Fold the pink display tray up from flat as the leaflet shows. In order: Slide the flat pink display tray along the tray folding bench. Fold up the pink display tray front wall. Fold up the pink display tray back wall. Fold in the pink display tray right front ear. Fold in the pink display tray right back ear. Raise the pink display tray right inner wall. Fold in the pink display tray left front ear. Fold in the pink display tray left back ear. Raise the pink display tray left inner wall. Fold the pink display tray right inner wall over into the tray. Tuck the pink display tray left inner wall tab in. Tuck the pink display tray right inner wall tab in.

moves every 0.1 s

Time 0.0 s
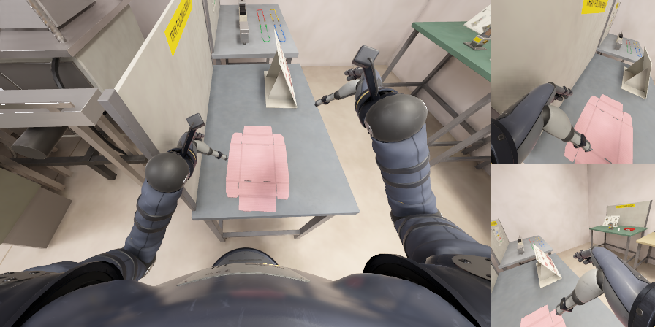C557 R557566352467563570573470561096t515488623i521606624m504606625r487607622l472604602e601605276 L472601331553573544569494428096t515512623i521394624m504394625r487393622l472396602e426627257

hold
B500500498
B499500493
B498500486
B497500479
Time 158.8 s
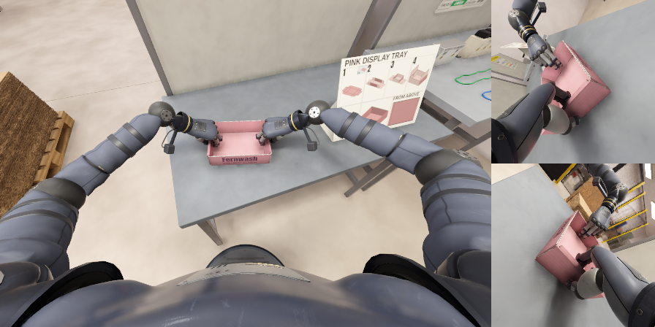C557 R520630360483595527402484492009t514535623i523560624m506559623r490545557l478542551e606578296 L465631359504596528400504500004t515465624i522446623m506446623r490456555l478458551e391591287

R502508501498501501500t504527488m500492496
R501512501498501500500t504525490i499490497m500493497
R501515501498501498500t503523491i499491497
R500519501497502497500i499492497m499495497
R499522501497502496500t503522492m499495498
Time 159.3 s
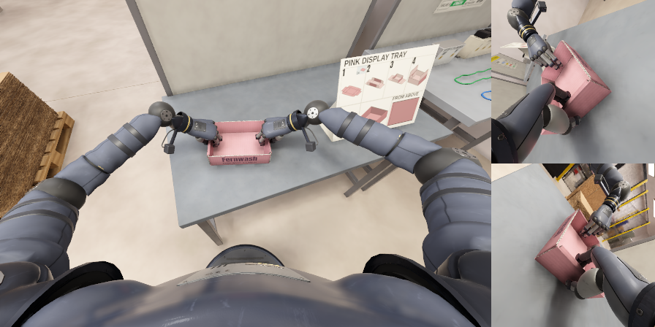C557 R519630360486595528401487494009t515535624i523559624m506559623r490544556l478542551e605578297 L465631359504596528400504499004t515465624i522445623m506446623r490456555l478458551e391591288

R499525500497502496500i499494498
R499527500497501496500t503522492e495503503
R499530500496501495500m500497499
R498532499496501496500t503521492
R499532499
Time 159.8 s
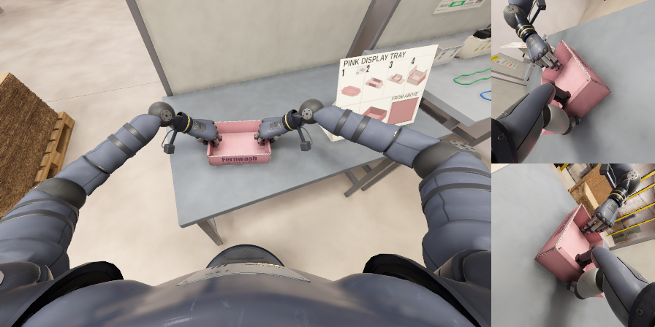C557 R519631361494595530400495497006t515534624i523556623m506556622r490543554l478542550e604575300 L464631360504596528400504499004t515465624i522445623m506446623r490456555l478458551e391591288

R500532499495500499500
hold
hold
R503523498495499505500t503525490i499497499m500498499
R505516499495497509500t504530487i499495498m500496498
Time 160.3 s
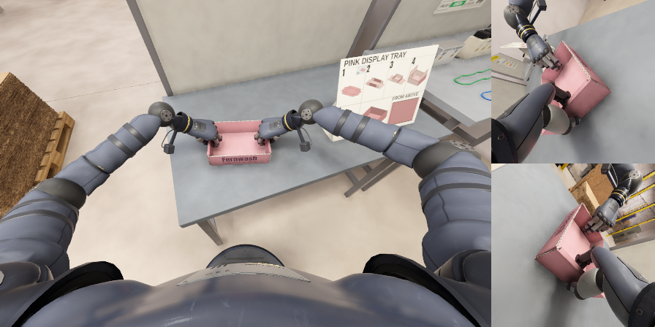C557 R519631361493595530400494496006t515534624i523555623m506556622r490544555l478542551e604576299 L465631359504596528400505499004t515465624i522446623m506446623r490456555l478458551e391591288

R505511499495497509500
R505507500496499508500t504530487m500496498
R504506501i499495498
R503505500497500503500i499494497 L501511502
Rm500495497
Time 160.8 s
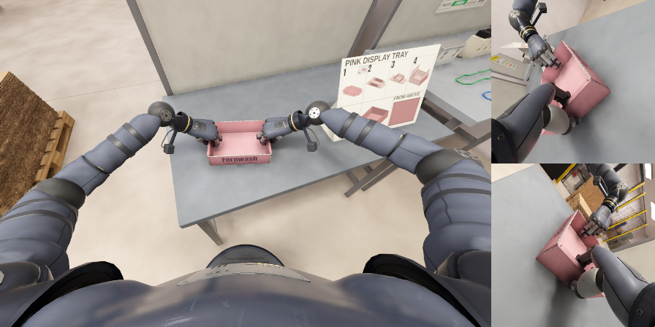C557 R520630360483595528401485493004t514536623i522555623m506556622r490545557l478542551e606578296 L465631359504596528400504500004t515465624i522446623m506446623r490456555l478458551e391591287

Rt505531486i499489496m500491496
hold
L500511501
hold
R501506501t504528487i498491496m499492496
R500509501498501500500t503525490i498492497m499494497
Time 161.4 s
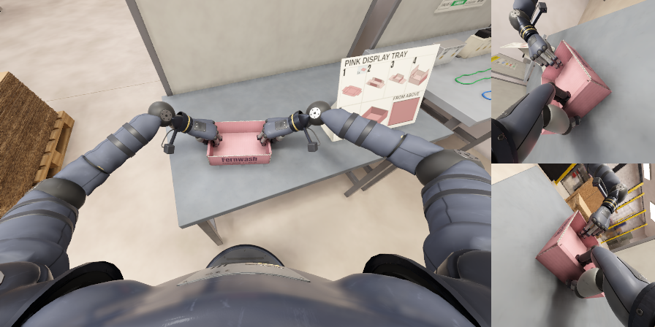C557 R520630359483595527402484493004t515536624i523555624m507556622r490545557l478542551e606578296 L465631359504596528400504500004t515465624i522446623m506446623r490456555l478458551e391591287

R500513501498501498500t503523491i498493497m499495497
R499517501497501496500t503521492i499494498m499496498
R498520501497502496500i499496498m499498499
R498523501497502496500t502520493i499497499
R498525500497501495500
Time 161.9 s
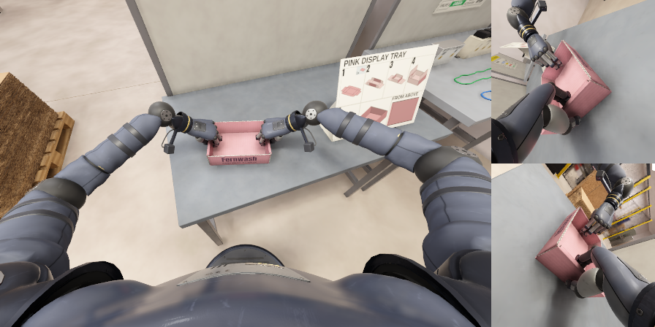C557 R519631360488595528401489495004t515536624i523555623m506556622r490544555l478542550e605577298 L465631360504596528400504499004t515465624i522446623m506446623r490456555l478458551e391591288

R498528500497501495500t502519494m500498500
R497530500496501495500i500497499 L500511501
R498530499t502519494
R500529499i500498499 L502511502
Rt502519493m500499499
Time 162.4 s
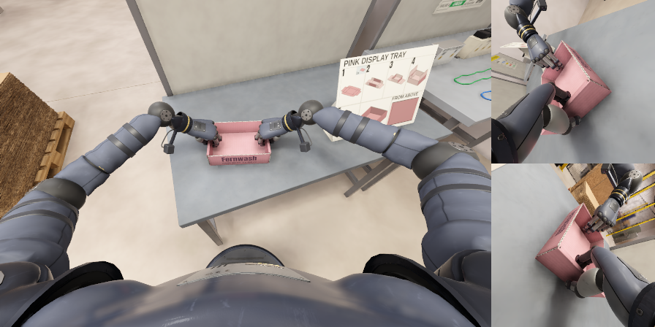C557 R519631361494595530400495497005t515534624i523554623m506555623r490543553l478542550e603576300 L464631360504596528400504499004t515465624i522446623m506446623r490456555l478458551e391591288

hold
Rt502515496i500499500 L501511502t503476490i499506497m500507496
R501526499495499501500t500505499m500500501r500500501 Lt501492497i500502499m500502499
R502523499495499503500t500499500i500501500m500501500 L500512502497501498500t500501500i500499500m500499500
R503519499495498504500t500498500i500502500m500502500e501507495 L500511502t500502500i500498500m500498500
R505513499496498505500t500502500i500501500m500501500r500500501e503505495 L499509502498500498500t500499500i500499500m500499500
